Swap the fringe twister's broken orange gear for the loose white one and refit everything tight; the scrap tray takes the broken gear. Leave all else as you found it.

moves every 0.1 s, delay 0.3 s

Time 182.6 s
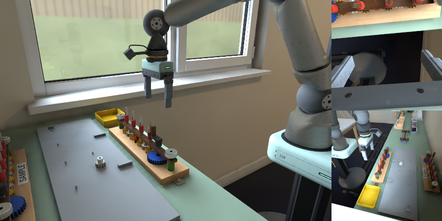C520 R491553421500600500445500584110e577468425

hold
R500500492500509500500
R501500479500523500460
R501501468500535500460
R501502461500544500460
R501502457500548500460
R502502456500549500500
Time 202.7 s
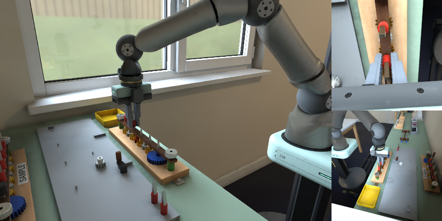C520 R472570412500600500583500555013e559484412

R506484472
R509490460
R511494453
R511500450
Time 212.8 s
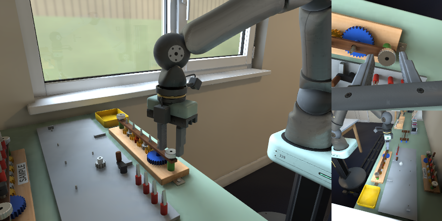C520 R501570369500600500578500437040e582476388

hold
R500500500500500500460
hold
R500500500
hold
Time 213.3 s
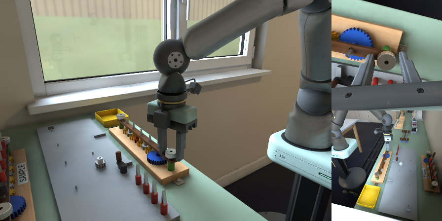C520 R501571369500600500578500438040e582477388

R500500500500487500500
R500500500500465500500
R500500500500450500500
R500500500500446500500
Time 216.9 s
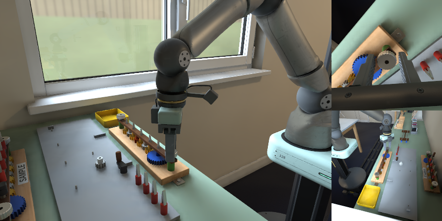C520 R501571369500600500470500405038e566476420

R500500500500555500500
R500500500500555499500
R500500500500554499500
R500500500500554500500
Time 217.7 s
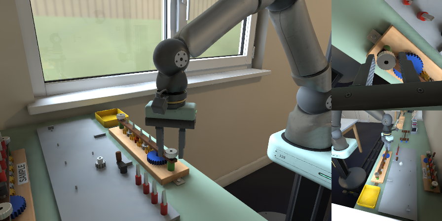C520 R501571369500600500408500539038e572474410

R500501500500554500500
R500500500500554500500
R500500500500554500500
R500500500500554500500
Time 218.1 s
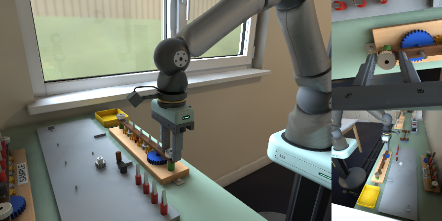C520 R501571369500600500468500595038e575474404

R500500500500554500500
R500500500500555500500
R500500500500555500500
R500500500500554500500
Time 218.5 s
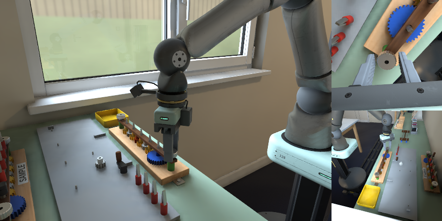C520 R501571369500600500548500588038e577474399

R500500500500554500500
R500500500500554500500
R500500500500554500500
R500500500500555500500
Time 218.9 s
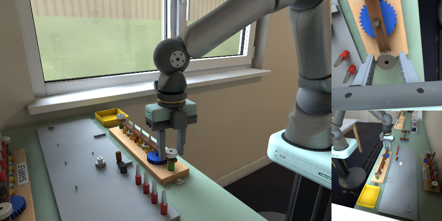C520 R501571369500600500597500523038e579475394

R500500500501542500500
R500500500501519500500
hold
R500500500
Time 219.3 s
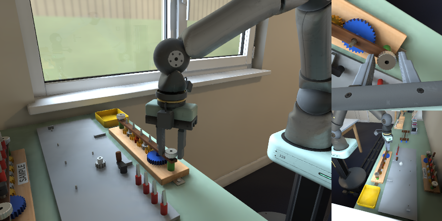C520 R501571369500600500584500445038e581476388

R500500500500500500500
R500500500
hold
R500500500500500500462
hold
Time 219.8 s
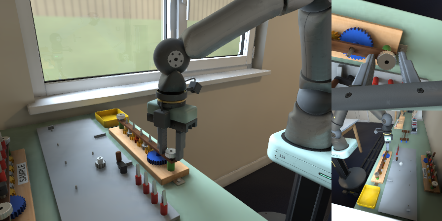C520 R501571369500600500578500438038e582476388

hold
hold
R500500500500487500500
R500500500500465500500
R500500500500450500500
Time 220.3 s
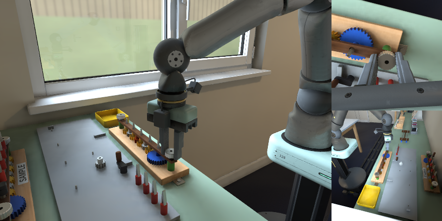C520 R501571369500600500578500437028e582476388

R500500500499446500500
R500500500499446500500
R500500500500446500500
R500500500500446500500
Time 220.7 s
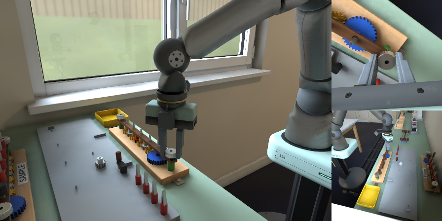C520 R501571369500600500599500488028e580475393

R500500500500445499500
R500500500500445499500
R500500500500446500500
R500500500500446500500
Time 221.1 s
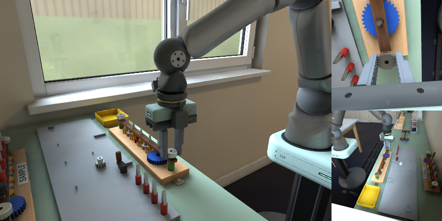C520 R501571369500600500576500566028e577474398

R500500500500445499500
R500500500500445499500
R500500500500446500500
R500500500500446500500
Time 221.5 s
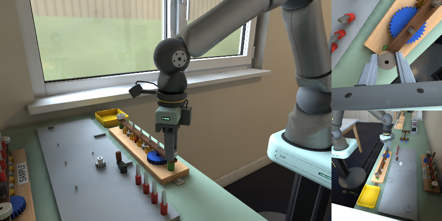C520 R501571369500600500502500600028e575474403

R500500500500445500500
R500500500500446500500
R500500500500446500500
R500500500500445500500
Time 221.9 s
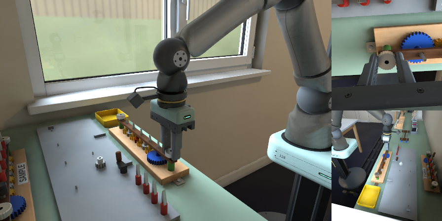C520 R501571369500600501427500569028e573474408

R500500500500445499500
R500500500500446499500
R500500500500446500500
R500500500500445499500e492503516
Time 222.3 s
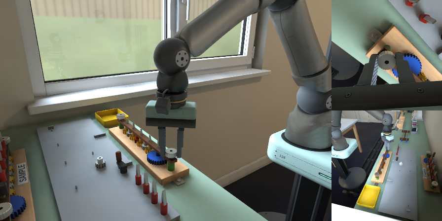C520 R501571369500600501400500492028e570474413

R500500500500445499500
R500500500499446499500
R500500500500446499500
R500500500500458500510
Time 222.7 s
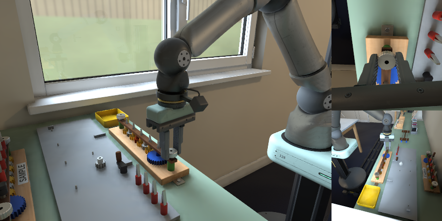C520 R501571369500600501439501421028e567475419

R500500500500480500500
hold
hold
R500500500500513500500
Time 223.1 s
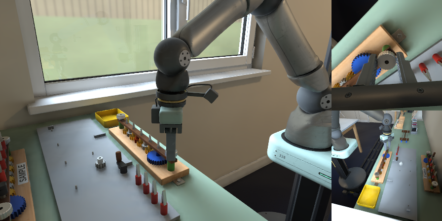C520 R501571369500600500503500400038e564477423

R500500500500535500500
R500499500500549500500
R500500500500554500500
R500500500500555500500
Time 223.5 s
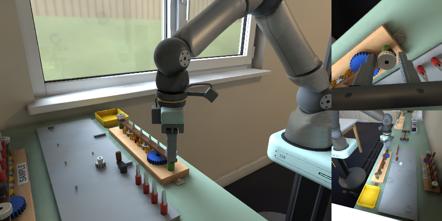C520 R501571369500600500489500401038e565476421

R500500500500554500500
R500500500501554500500
R500500500501554500500
R500500500500555500500
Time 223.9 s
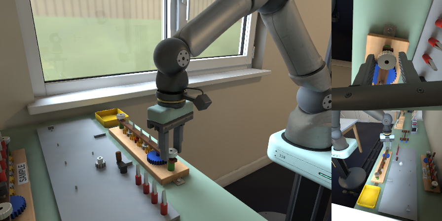C520 R501571369500600500420500440038e569475416

R500500500500555500500
R500500500500554500500
R500500500500554500500
R500500500501555500500
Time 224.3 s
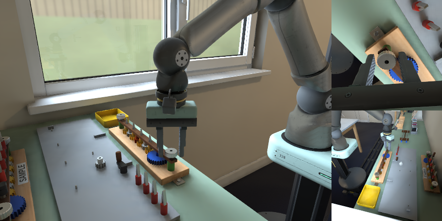C520 R501571369501600500402501520038e571474411

R500500500501554500500
R501500500500554500500
R500500500500554500500
R500500500500554500500
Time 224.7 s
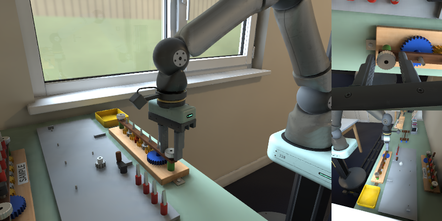C520 R501571369501600501449500586038e574474405

R500500500500554500500
R500500500500555500500
R500500500501555500500
R500500500501554500500
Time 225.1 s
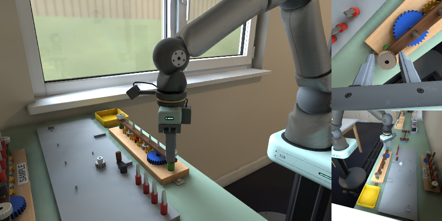C520 R501571369501600500529500596038e576474401

R500500500500554501500
R500500500500555501500
R500500500500554500500
R500501500500542500500
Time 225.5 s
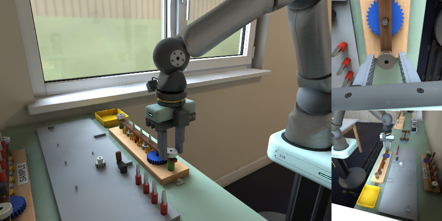C520 R501571369501600500590499543038e579474395

R500500500500520500500
hold
hold
hold
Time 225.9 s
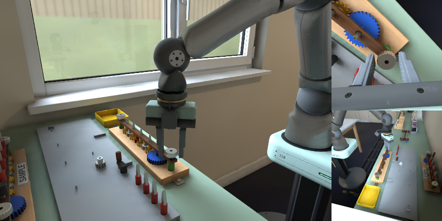C520 R501571369500600500597500475038e581475391

R500500500500499500462
hold
R500500500500500500500
hold
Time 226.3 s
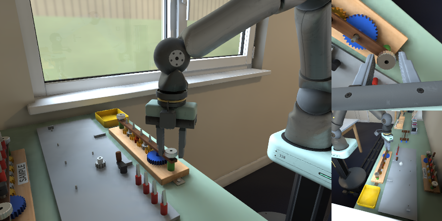C520 R501571369500600500597500475029e581475391

R500500500500488500500
R500500500500466500500
R500500500500450500500
R500500500500446500500
R500500500500445500500
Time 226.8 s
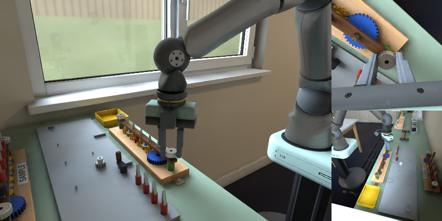C520 R501571369500600500599500489029e580475393

R500500500500445500500
R500500500500446500500
R500500500500446501500
R500500500500446500500
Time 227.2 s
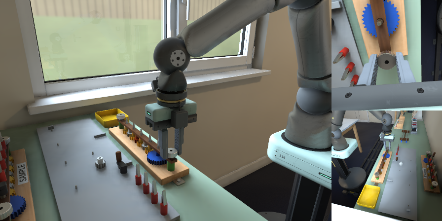C520 R501571369500600500575500566029e577474398

R500500500500446500500
R500500500500445500500
R500500500500445500500
R500500500500446500500
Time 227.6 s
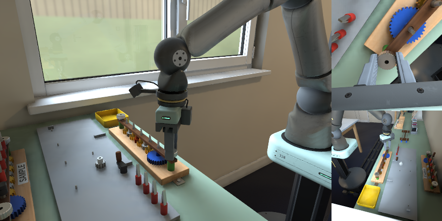C520 R501571369500600500502500600029e575473403

R500500500500446500500
R500500500500445500500
R500500500500445500500
R500500500500446500500
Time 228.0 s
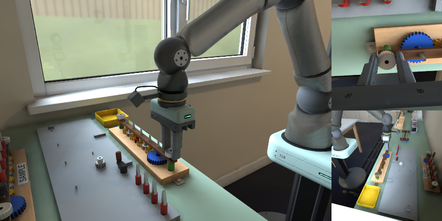C520 R501570369500600500427500569029e573473408

R500500500500446500500
R500500500500445500500
R500500500500446500500
R500500500500446500500
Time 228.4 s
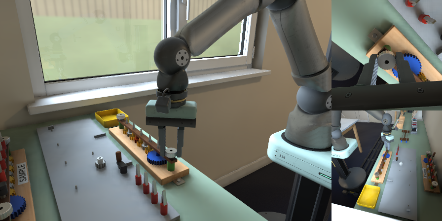C520 R501570369500600500400500492029e570474413

R500500500500446500500e491504516
R500500500500445500500
R500500500500445500500
R500499500500458500510
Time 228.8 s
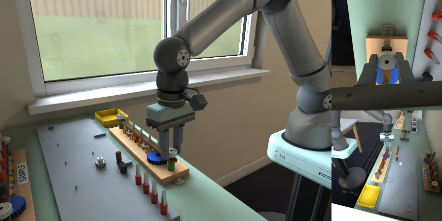C520 R501570369500600500439500421029e567475419

R500499500500480500500
R500500500
hold
R500500500500513500500
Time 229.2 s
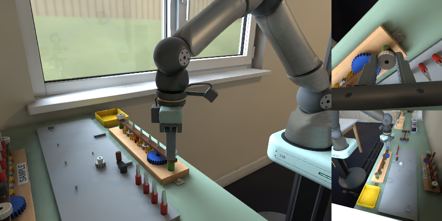C520 R501570369500600500503500400039e564477423

R500500500500535500500
R500500500500550500500
R500500500500554500500
R500500500500554500500
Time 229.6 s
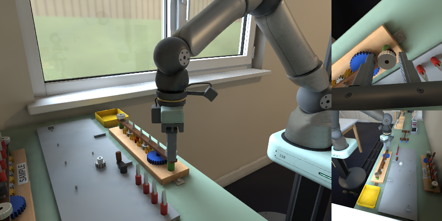C520 R501570369500600500489500401039e565476422

R500500500500555500500
R500500500500555500500
R500500500500554500500
R500500500500554500500
